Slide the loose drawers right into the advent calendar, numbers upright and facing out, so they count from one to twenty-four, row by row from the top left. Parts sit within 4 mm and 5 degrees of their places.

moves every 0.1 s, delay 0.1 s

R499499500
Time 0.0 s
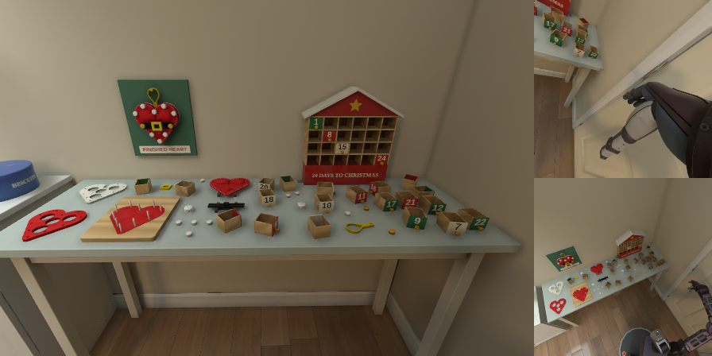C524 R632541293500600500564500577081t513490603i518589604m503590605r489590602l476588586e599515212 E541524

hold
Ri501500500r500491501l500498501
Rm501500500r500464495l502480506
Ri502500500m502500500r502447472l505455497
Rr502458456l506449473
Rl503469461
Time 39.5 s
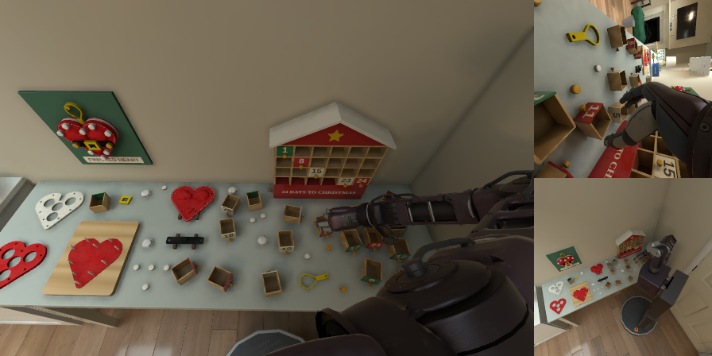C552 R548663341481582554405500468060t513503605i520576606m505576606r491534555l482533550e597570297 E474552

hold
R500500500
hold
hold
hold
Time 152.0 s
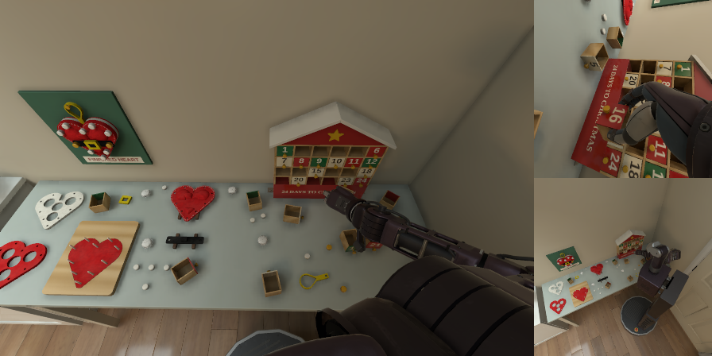C552 R555651353533571563411500546041t513512604i520566605m505566605r491536547l482535543e599590270 E474552

R495484499500472500500
R496484502500473500500
R497486510500479500500
R497490517499485500500
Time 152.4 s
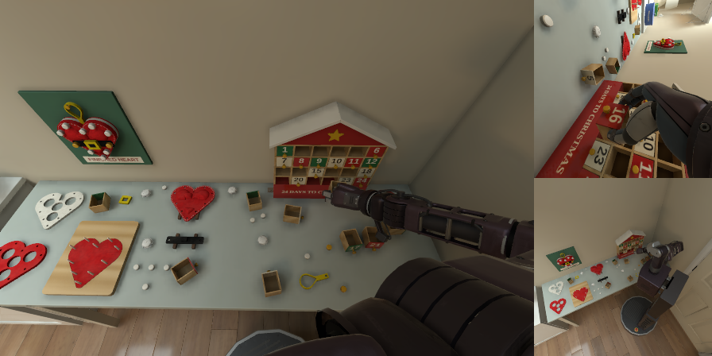C552 R552644353507570571401500510041t513512604i520566605m505566605r491536547l482535543e605574278 E474552

R498494519
R500497515500497500500
R500499508
R499499504
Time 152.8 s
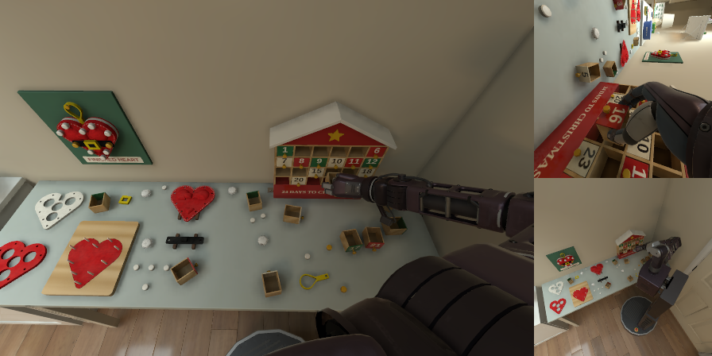C552 R552642359500571571400499500041t513512604i520566605m505566605r491536547l482535543e604568286 E474552

hold
hold
hold
R499500500
R500500502499500499500
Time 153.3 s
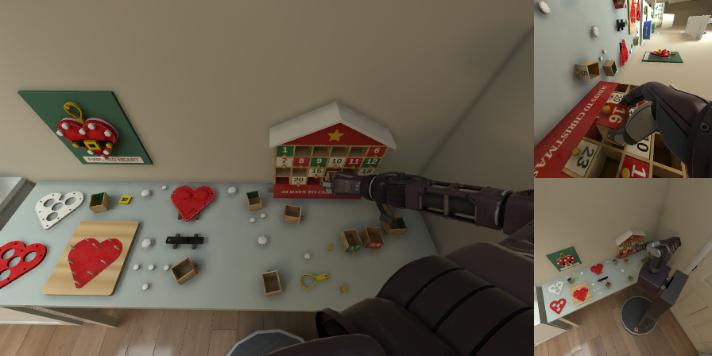C552 R552642360500571571400499500041t513512604i520566605m505566605r491536547l482535543e603568287 E474552

R500500504
R500500506
R500500506t500519496
R499500506
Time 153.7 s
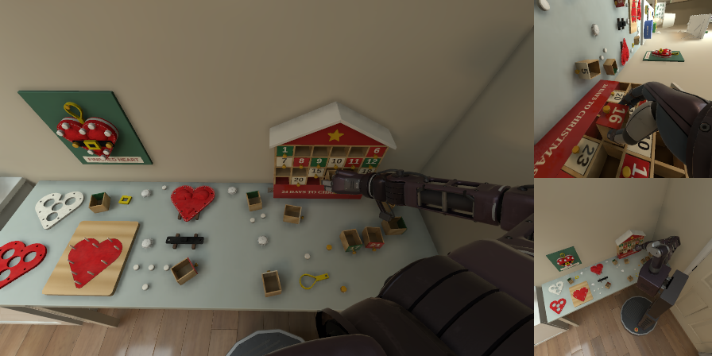C552 R552642362500571570400500500041t513512604i520566605m505566605r491536547l482535543e602568289 E474552

R499499505
R499499505
R499500505
R499500506
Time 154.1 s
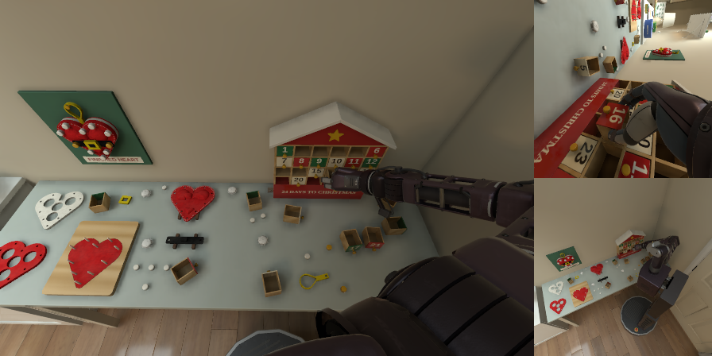C552 R552642364500571570400500500041t512512604i520566605m505566605r491536547l482535543e601568290 E474552

R499499506
R499499506
R499499505
R499500506
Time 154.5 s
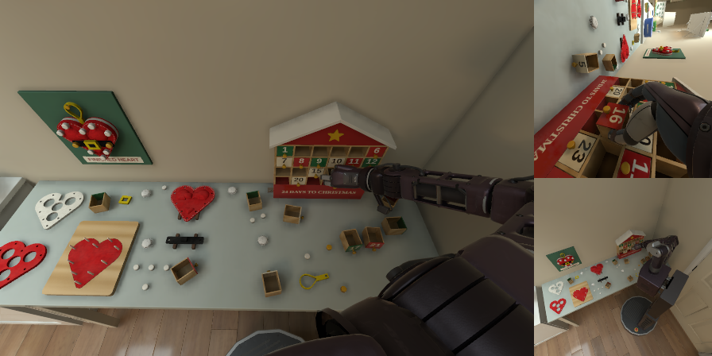C552 R552642367500571570400500500041t512512604i520566605m505566605r491536547l482535543e600568292 E474552

R499500506
R499500506
R500499505
R499499505
